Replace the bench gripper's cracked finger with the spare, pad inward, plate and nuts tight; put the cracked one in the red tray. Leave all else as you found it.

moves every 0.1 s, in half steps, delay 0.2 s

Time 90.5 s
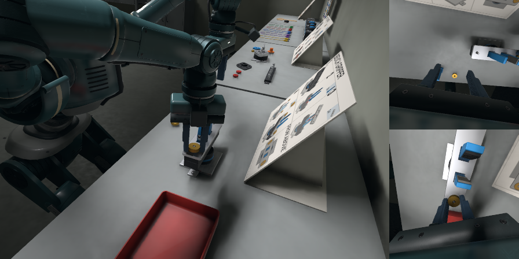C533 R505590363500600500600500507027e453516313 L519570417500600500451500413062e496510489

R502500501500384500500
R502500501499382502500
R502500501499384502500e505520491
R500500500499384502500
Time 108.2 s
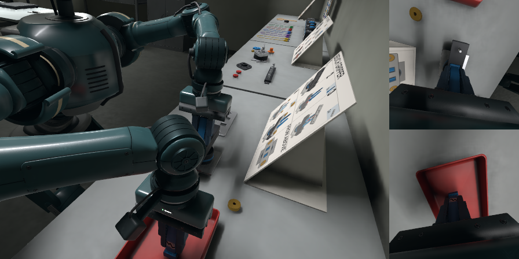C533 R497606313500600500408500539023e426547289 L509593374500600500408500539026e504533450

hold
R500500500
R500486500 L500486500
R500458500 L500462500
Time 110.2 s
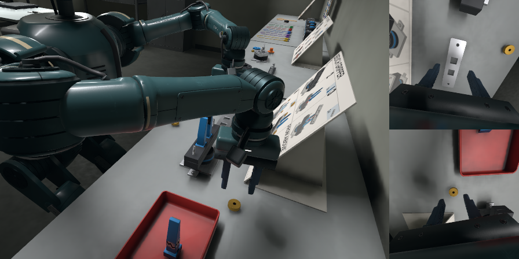C533 R528597340500600500402500522045e461537308 L532596428500600499408500539066e507536499

hold
hold
hold
R502524499 L501524498
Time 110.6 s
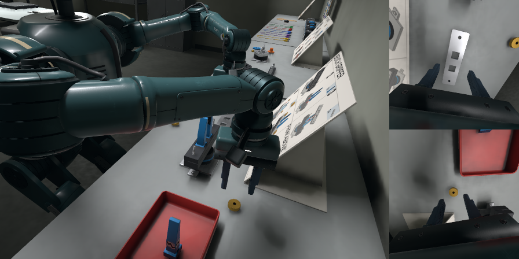C533 R528597340500600500402500522045e461537307 L533597431500600500408500539066e507538503

R502546499 L502548499
R502552499 L502556499
R502544499 L500548500e506516495
R501536498 L500538500501500498500e503508497
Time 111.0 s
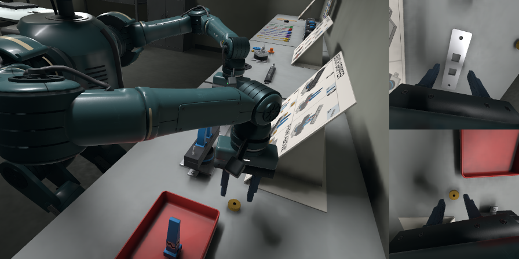C533 R528604340500600500402500522045e461539307 L533604431500600500408500539066e507540502

R500528500 L502530501
R500516500 L500516500
L499504502
hold
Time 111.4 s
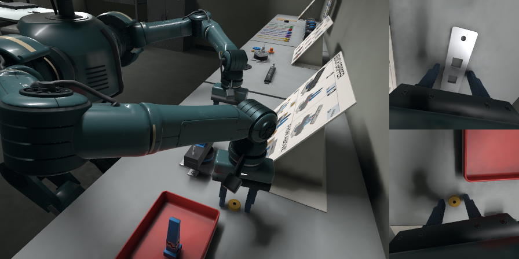C533 R529611340500600500402500522045e462543307 L533612431500600500408500539066e508543502

R500498500500500500460 L500502500502498501460
R500498500500500500460 L500502500502498501460
R500500500500500500460 L502502501500500500460
R500502500500500500465 L502502501498500499460
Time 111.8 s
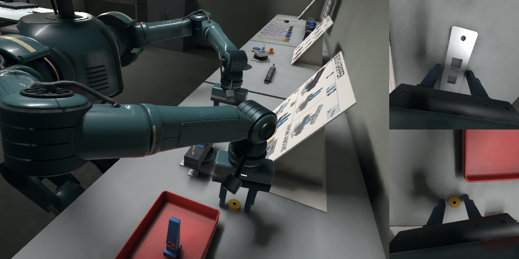C533 R529611340500600500402500522039e462543307 L533612431500600501407500538058e508543501

L500502500500500500490
L500502500500500500490
L500502500500500500490
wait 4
R494480498500490500500 L500476500
R484458497500474500500 L499448498
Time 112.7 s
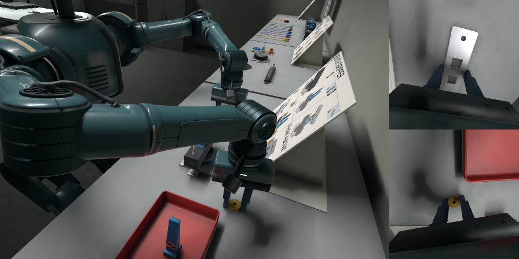C533 R529611340500600500402500522027e462543307 L533612431500600501408500538047e508543501

R458442494500446500500 L495416490498500499500
R434436491500420500500 L489394482
R418434487499406502500e432480461 L478388469
R410436486499400502500e427482464 L469394456
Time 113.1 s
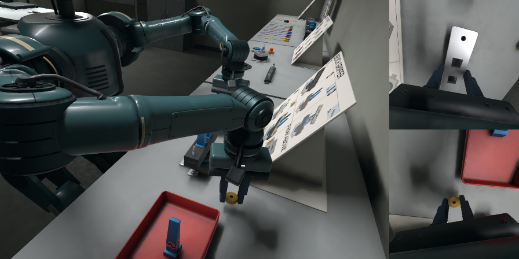C533 R524603339500600500400500499027e458541304 L533602430500600500407500538047e507539501

R404436485499398502500 L460406443
R403438484499398502500 L453414432e492448441
R408444486499404502500 L448430422e491450431
R420450489499414502500 L442444414e489460424
